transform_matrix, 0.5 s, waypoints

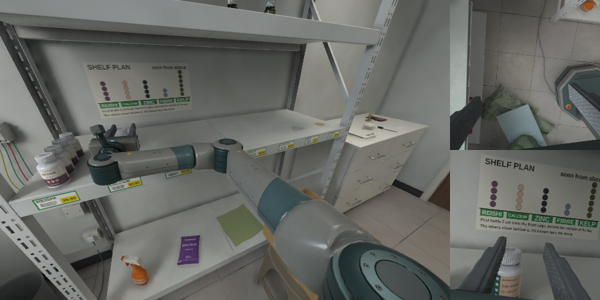R 842 -147 884, 92 -37 9, -37 -93 -3, 56. L 503 552 1104, 0 0 -100, 0 -100 0, 128. Base. Head -40 28. Camera 125 -56 1106, 68 -57 -46, -64 -77 0
right matrix: -0.096 -0.369 0.925 0.842 0.007 -0.929 -0.370 -0.147 0.995 -0.029 0.092 0.884; gripper: 0.056
left matrix: 1.000 0.001 -0.002 0.503 0.001 -1.000 -0.003 0.552 -0.002 0.003 -1.000 1.104; gripper: 0.128
base: 0.000 0.000 0.000
head: -0.700 0.480

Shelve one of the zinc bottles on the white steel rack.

right matrix: 0.071 -0.330 0.941 0.769 -0.232 -0.923 -0.306 -0.264 0.970 -0.196 -0.142 0.872
left matrix: 1.000 0.000 -0.002 0.504 0.000 -1.000 0.000 0.552 -0.002 0.000 -1.000 1.104
